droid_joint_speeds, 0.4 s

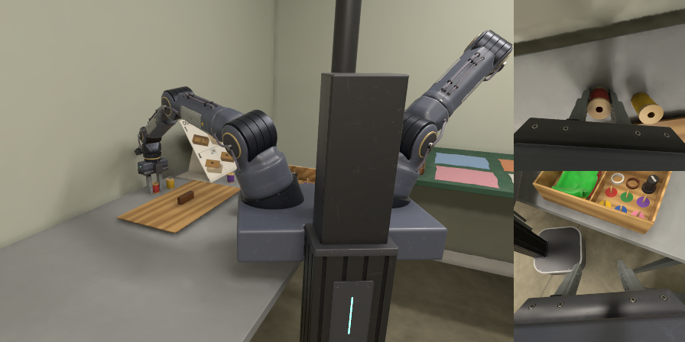R joints 54 35 31 94 -4 62 -115, 427 -320 170, 0 59 -81, 100 0 0, 60. L joints 36 68 -8 37 -9 62 12, 540 579 15, 0 0 -100, 73 -68 0, 32. Torso joints 580. Base. Camera -803 212 510, 95 -3 -30, -3 -100 1

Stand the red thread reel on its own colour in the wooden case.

[0.00, 0.00, 0.00, 0.00, 0.00, 0.00, 0.00, 0.45, -0.01, -0.05, 0.00, 0.03, 0.00, 0.03, 0.00, 0.76, 0.000, 0.000, 0.000, 0.000]
